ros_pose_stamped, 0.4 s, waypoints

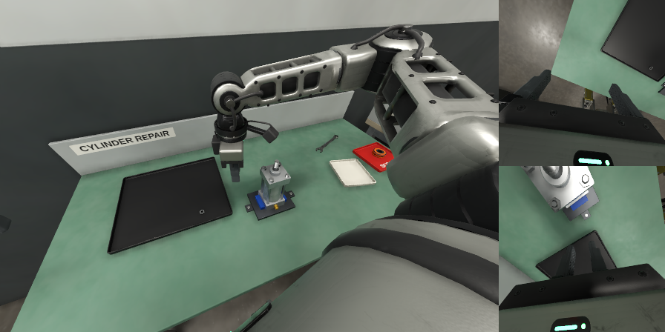R 383 -179 149, -1 -1 -100, -85 53 0, 26. L 395 257 253, 0 0 -100, 0 -100 0, 110. Base. Head -33 45. Camera 108 -44 477, 59 -39 -71, -54 -84 0
right_pose: {position: {x: 0.3830, y: -0.1793, z: 0.1487}, orientation: {x: 0.486, y: -0.874, z: 0.000, w: 0.005}}
right_gripper: {position: 0.0263}
left_pose: {position: {x: 0.3949, y: 0.2567, z: 0.2528}, orientation: {x: -1.000, y: 0.000, z: 0.000, w: 0.000}}
left_gripper: {position: 0.1100}
base: {forward: 0.0000, left: 0.0000, turn_left: 0.000}
head: {pan: -0.575, tilt: 0.784}

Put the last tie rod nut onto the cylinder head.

right_pose: {position: {x: 0.4039, y: -0.1034, z: 0.0862}, orientation: {x: 0.724, y: -0.690, z: 0.002, w: -0.002}}
left_pose: {position: {x: 0.3949, y: 0.2568, z: 0.2528}, orientation: {x: -1.000, y: 0.000, z: 0.000, w: 0.000}}
head: {pan: -0.573, tilt: 0.784}
